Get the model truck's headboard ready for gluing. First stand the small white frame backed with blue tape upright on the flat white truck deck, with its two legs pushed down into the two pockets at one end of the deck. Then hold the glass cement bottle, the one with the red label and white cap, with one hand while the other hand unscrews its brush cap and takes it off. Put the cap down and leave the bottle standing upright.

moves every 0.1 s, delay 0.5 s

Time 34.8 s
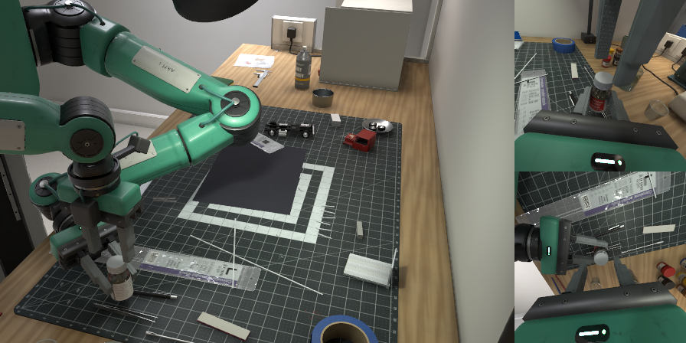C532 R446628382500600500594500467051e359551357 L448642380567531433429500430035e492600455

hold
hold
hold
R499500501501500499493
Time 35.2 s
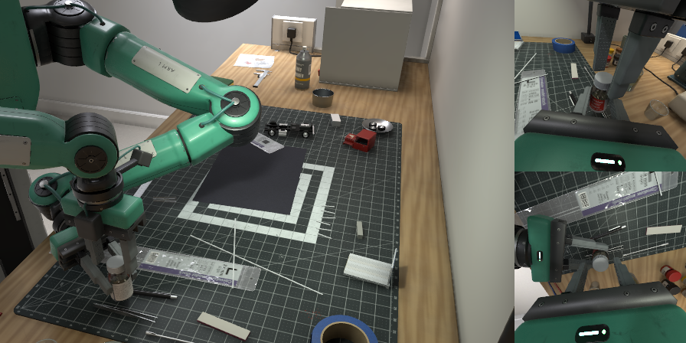C532 R446632381500600500594500467051e359553357 L448642380567531433429500430035e492600455

hold
R499500501500500500492
hold
R499499500500500500492
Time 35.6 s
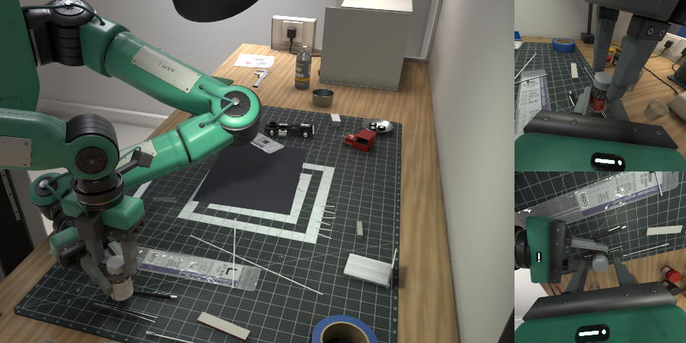C532 R446632382500600500594500467051e359553357 L448642380567531433429500430035e492600455

hold
R498499500500500500492
hold
hold
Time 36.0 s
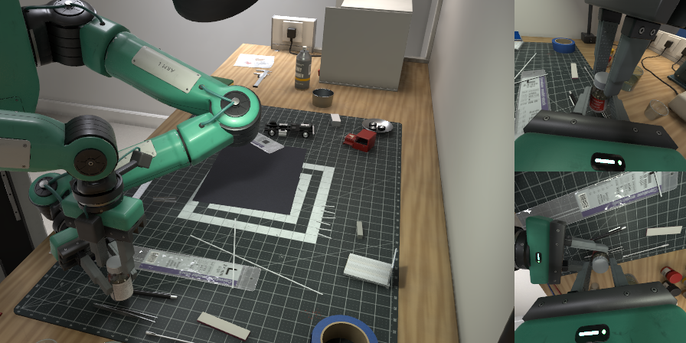C532 R447633382500600500594500467036e359553357 L448642380567531433429500430035e492600455

R499499501500498500500 L499499501
R499499500500488500500
R498499500499475500500
R498499500499460500500
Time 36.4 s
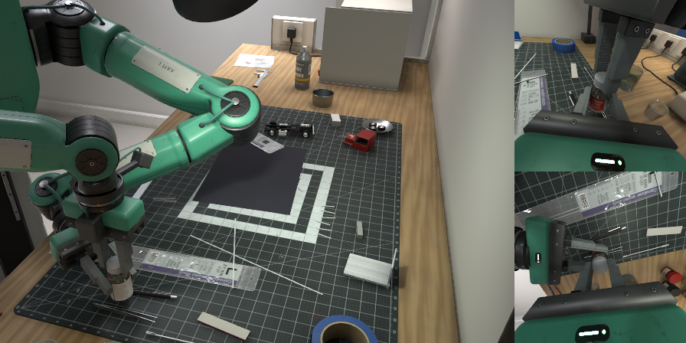C532 R447633382500600501594500467029e359554357 L447642380567531433429500430035e492600455

R498499500499450500500
R498499500500446500500
R499499500499446500500 L499499500500501500500
R499499500499446499500
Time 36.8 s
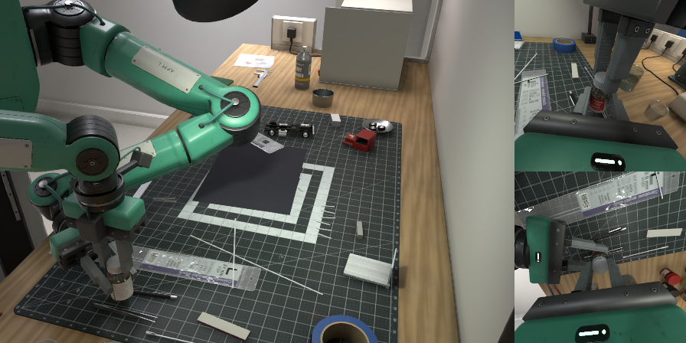C532 R447633382500600501597500477029e359554357 L448642380568531433430500429035e491601455

R498498500499446499500
R498499500500445500500
R498499500500445500500 L499499501
R499499500499446499500
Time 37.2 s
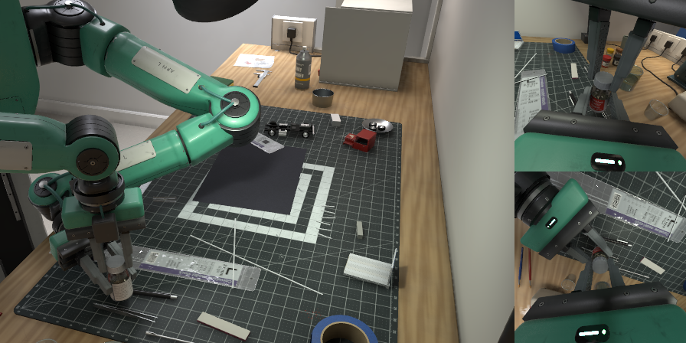C532 R447633382500600501589500546029e359558356 L447642380567531433429500430035e492601455

R499498500499446499500
R498499500499446500500
R498499500499446500500
R499499500500446499500
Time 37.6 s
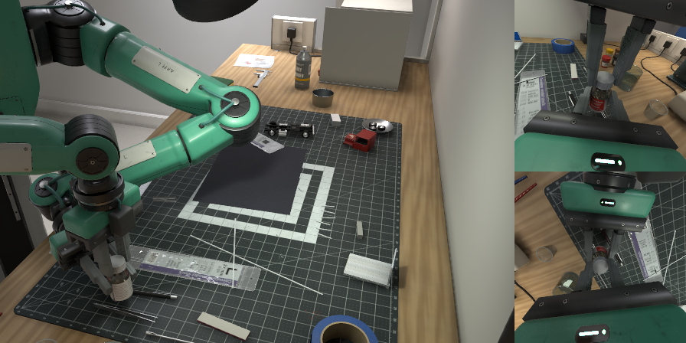C532 R447633382500600501530499595029e358561355 L447642380567531432429500430035e492601455

R499499500500446499500
R498499500499446499500
R498499500499446499500e501502500
R499499500499446499500
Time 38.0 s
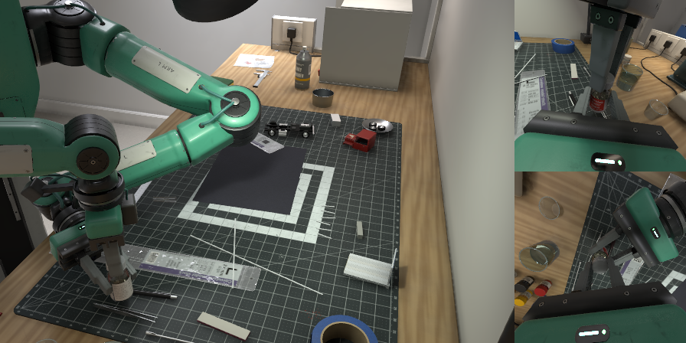C532 R447632382500600500446500584029e358563355 L447642380567531432429500430035e492601455

R499499500499446499500
R499499500499445499500
R499499500500445499500
R499499500500446499500
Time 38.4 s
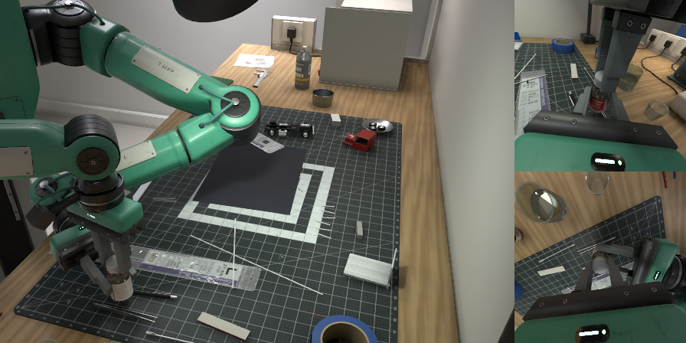C532 R446632382500600501405500531029e358564354 L447642380567530432429501430035e491601455

R499499500499446499500
R499498500499446499500
R499499500500448499500
R499499500500456499500
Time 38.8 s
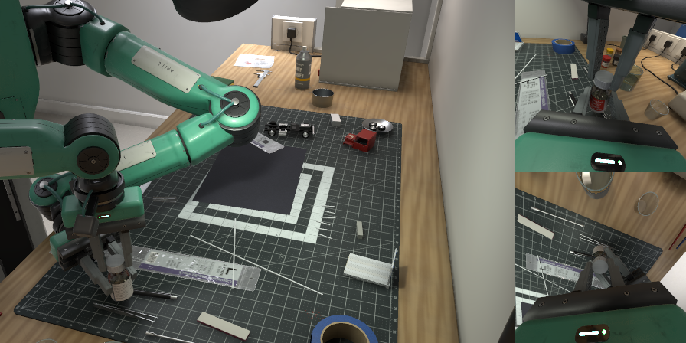C532 R447632382500600500416500445029e358565354 L447642380567531432429501430035e491600455

R499499500500466499500
R499499500500481500500
hold
hold
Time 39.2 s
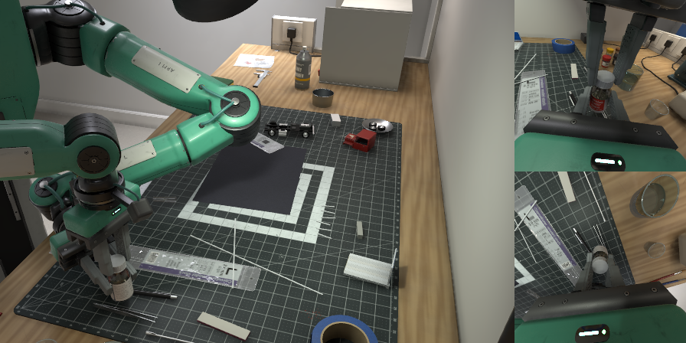C532 R447632382500600500470500405029e358567354 L447642380567531432429501430035e492600455

R498499501500500499500
hold
hold
R499499500501500500512
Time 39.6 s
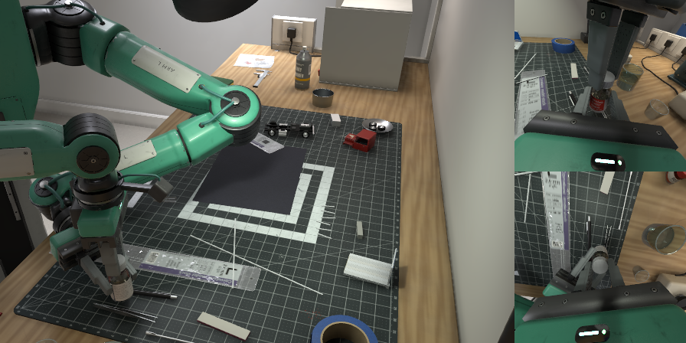C532 R447632382500600500510500400029e358567354 L448642380567531433429501430035e492600455

hold
hold
hold
R498499501500502499500
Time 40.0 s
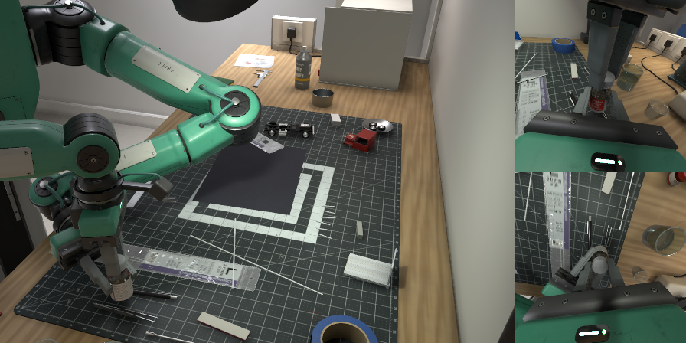C532 R446632382500600500510500401029e358567354 L447642380567531432429501430035e492600455

R499499501500513500500
R499499500500526500500
R499499500500539500500
R498499500500549500500
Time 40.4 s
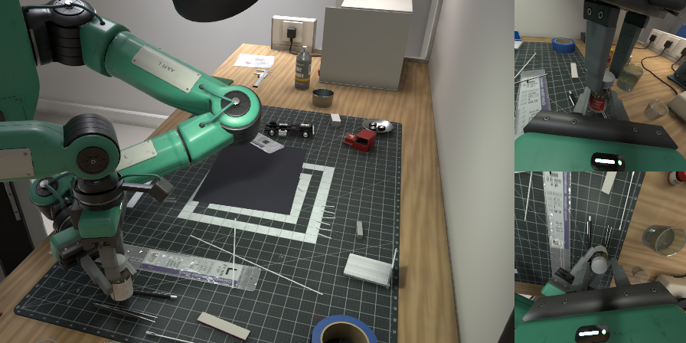C532 R447632382500600501510501401041e358567354 L447642380567531432429500430035e492600455

R499498501500554500500
R499498501500556500500
R499499500500556499500e501494501
R498499500500556499500
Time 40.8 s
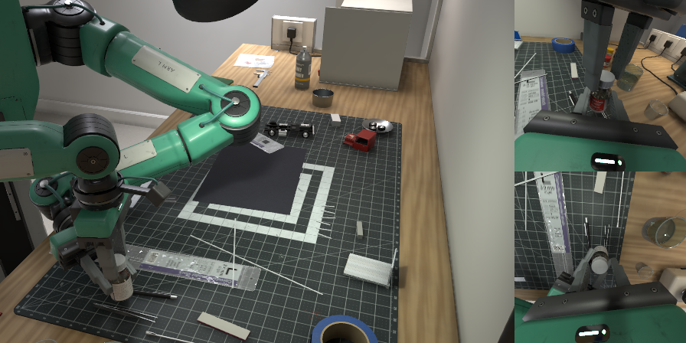C532 R447632382500600500476500403041e358567354 L447642380567531432429500430035e492600455

R498499500501555500500
R499499501501555500500
R499499500500555500500
R499499501500556500500
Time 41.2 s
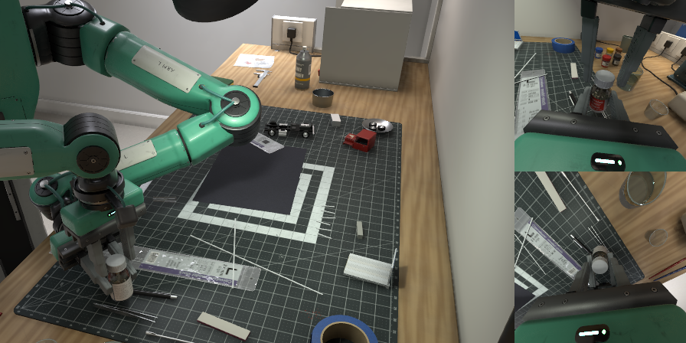C532 R447632382500600500419500441041e358565354 L447642380567531432429500430035e492600455

R499499501500556500500
R499499500500555500500
R498498500500555499500
R498498501500554499500
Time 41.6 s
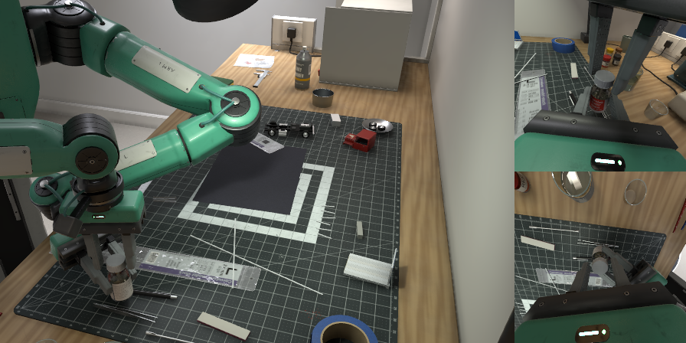C532 R447632382500600500404500527041e358563355 L447642380567531432429500430035e492600455

R498499501501546500500
R499500500501534500500
R499499500500519500500
hold
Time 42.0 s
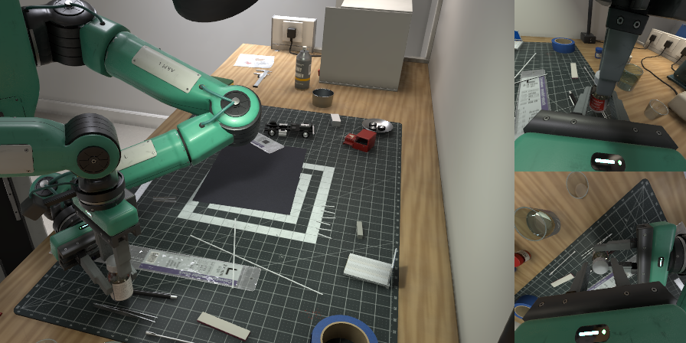C532 R447632382500600500444500583041e358562355 L447642380567531432429500430035e492600455

hold
R499499500500499500492
hold
hold
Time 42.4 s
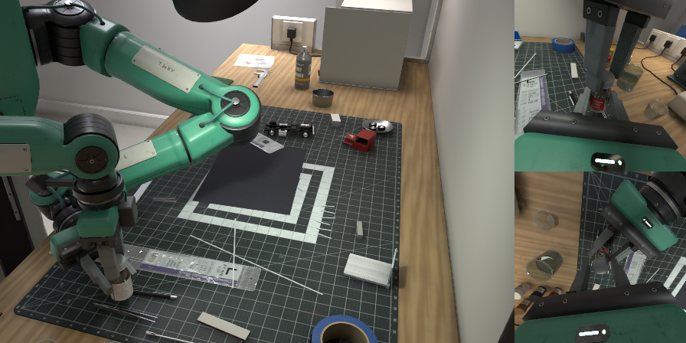C532 R447632382500600501500499600041e358561355 L447642380567531432429500430035e492600455

R498499501500500499492
hold
R498499500500500500492
hold
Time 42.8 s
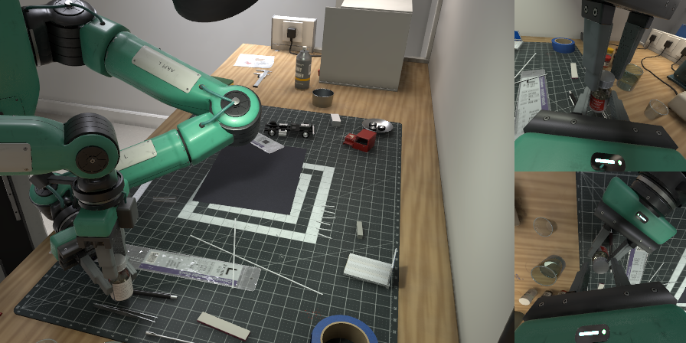C532 R447632382500600500502500600033e358561355 L447642380567531432429500430035e492600455

hold
R499499500499499500500
R499499500499489500500
R498499500500477500500
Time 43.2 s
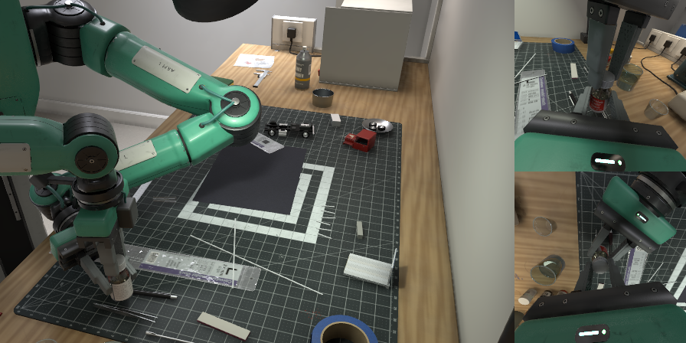C532 R446632382501600501502499600029e358561355 L447642380567531432429500430035e492600455

R498499500500464500500
R498499500499455500500
R499499500499451500500
R499499500499450500500
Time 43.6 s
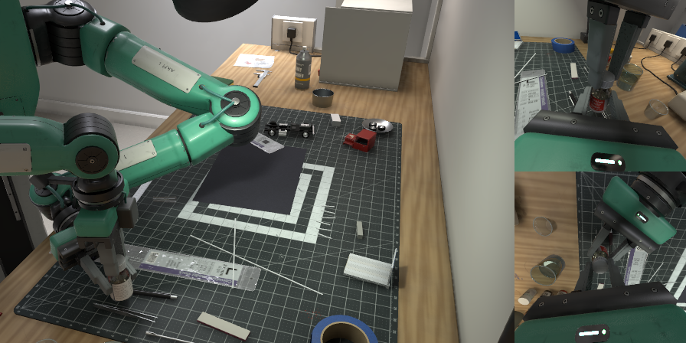C532 R447632382500600500500500600029e358561355 L447642380567531432429500430035e492600455

R498499500499449500500e500503500
R498499500499451499500
R498499500499459499500
R499499500499469500500
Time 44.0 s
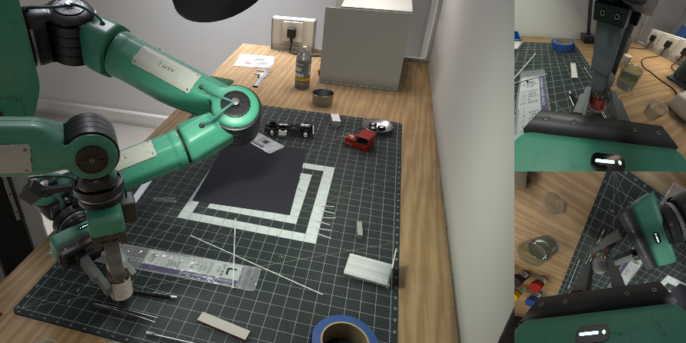C532 R447632382500600501448500585029e358563355 L447642380567531432429500430035e492601455

R499498500500483500500
R499497500500494500500
hold
hold
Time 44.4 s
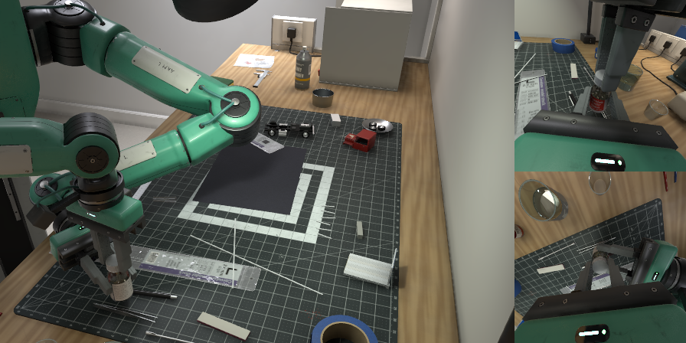C532 R447632382500600500405500531029e358564354 L447642380567531432429500430035e492601455

hold
R498497501
R498494501
R499489500
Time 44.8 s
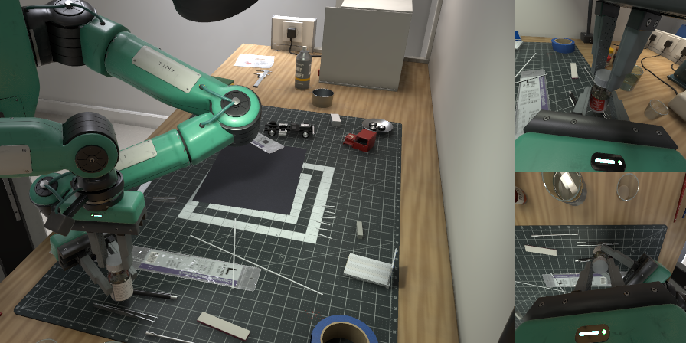C532 R447631382500600500400500509029e358564354 L447642380567531432429500430035e492600455

R499483500
R499475501
R498469501 L500498501
R497468501502501499500 L505498505500499500500
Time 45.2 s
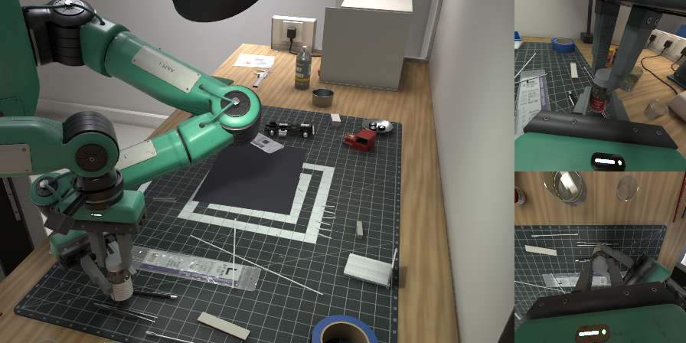C532 R446630382500600500400500510029e358563354 L447642380567531432429500430035e492600455

R494471503504503498500 L512497509500497500500
R489481506508507495500 L521497515500495500500
R484492508512510492500 L528497520500494500500
R479504510518514489500 L533497524500493499500
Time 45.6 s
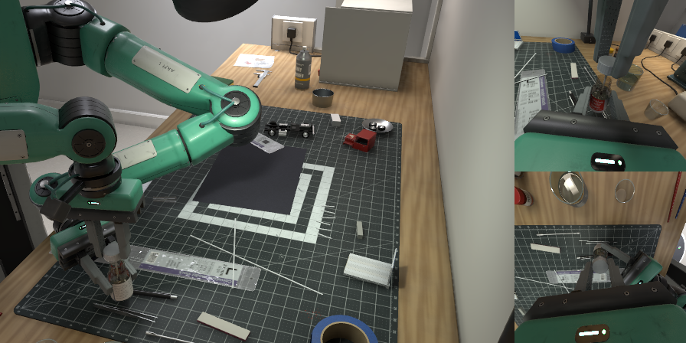C532 R447623382500600500400500510029e357558355 L447642380567531432429500430035e492600455

R476513512521516487500e452532470 L535497525499492499500e513489533
R474518513523518486500 L537498526500491500500e511488533
R474521513523518486500 L537499526500491500500e510489535
R474524513523518486500 L537500526500492500500e508490537
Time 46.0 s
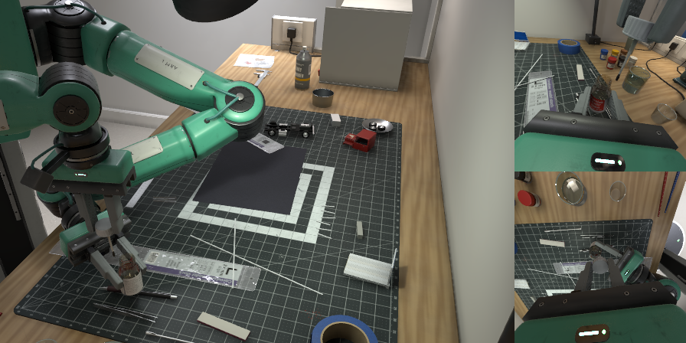C532 R444613383506600508402504517029e350557349 L454642385570531436432500426035e495599464

R475526512523518486500 L536501526500492499500e507490535
R474528511523518487500 L536502526500492499500e505490533
R474530510522517487500 L536503526500492500500e503490532
R476532510521516487500 L536504526500492500500
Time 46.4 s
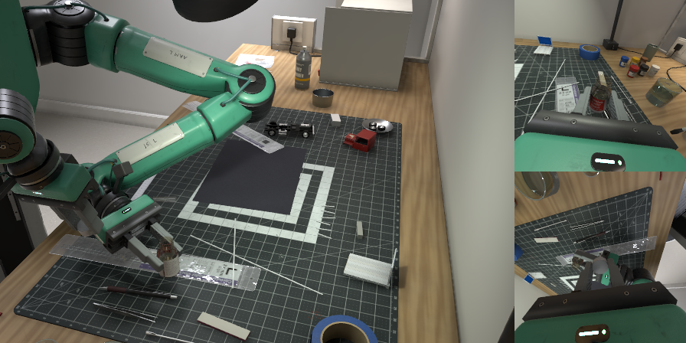C532 R433620389532588535412513546029e328573337 L472641397578531445443500418035e500594478

R478533509519515488500 L536505526500492500500
R483531506514512491500 L533506524500492500500
R488526504509508493500 L529507521500493500500
R494519502505504496500 L522507516500495499500
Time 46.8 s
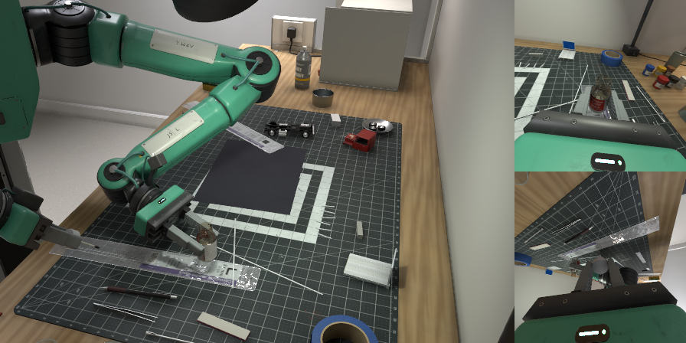C532 R424630393555568548428510568029e303594335 L485642406583531453451500413035e502590493

R497513501 L514508511500497500500
R499506500 L507507506500498500500
L502506502
L499505500
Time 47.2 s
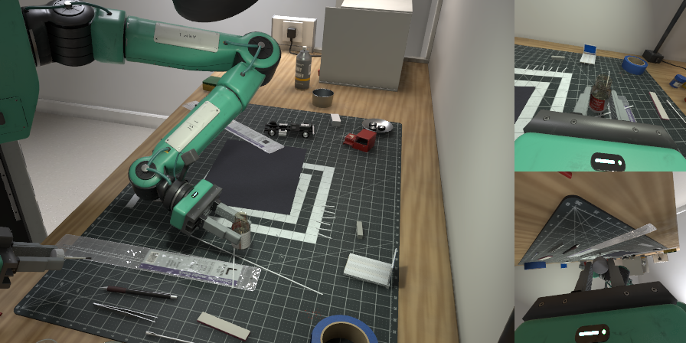C532 R416643396573546550443501582029e286612341 L500645416588531463461500408035e502587505

L498503500
L498501501
hold
hold
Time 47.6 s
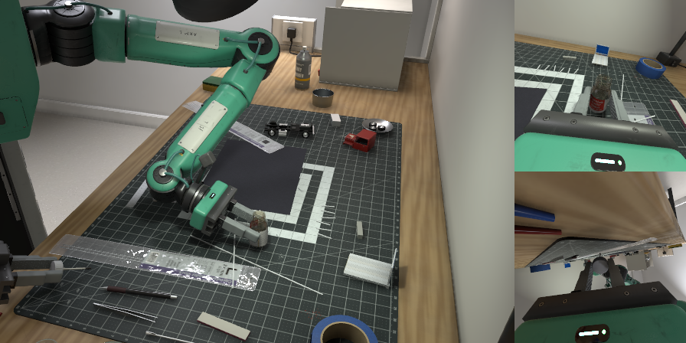C532 R415648396576543549445500584029e285615342 L506649420589531467465500406035e502587507

R499499501500500500508
R499501501
R499503501
R499505500
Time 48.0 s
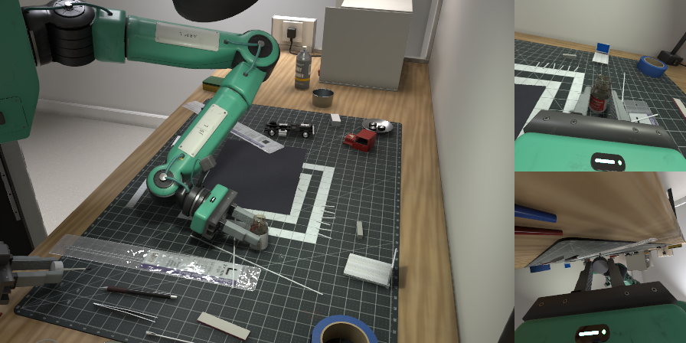C532 R415648396575543549445500584029e285615342 L506650420589531467465500406035e502588506

R499505500
R499505500
R499505501
R499504501
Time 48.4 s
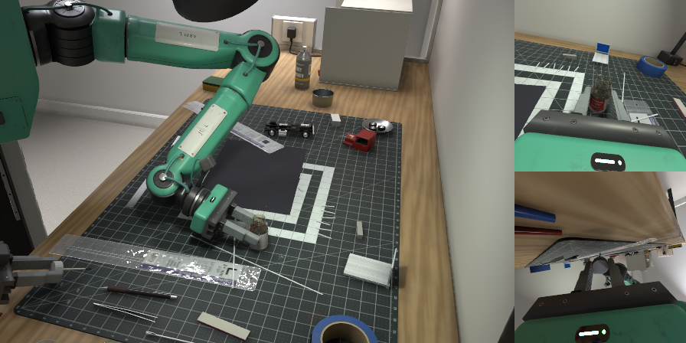C532 R415649396575543549445500584029e285615343 L506650420589531467465500406035e502588507

R499503501
R500503501
R500503501
R499502501
